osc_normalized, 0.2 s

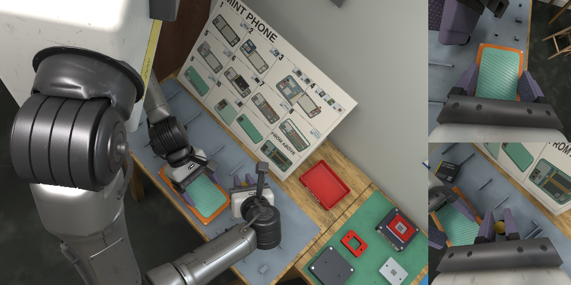R 316 -68 57, -24 73 -64, 95 31 0, 19. L 218 -96 34, 57 -46 -68, -63 -78 0, 76. Base. Camera 176 -403 1054, 5 40 -92, 98 13 11

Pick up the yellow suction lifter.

[-0.098, -0.077, 0.060, -0.004, -0.005, 0.177, 1.00, 0.000, 0.000, 0.000, 0.000, 0.000, 0.000, -0.50, 0.000, 0.000, 0.000]
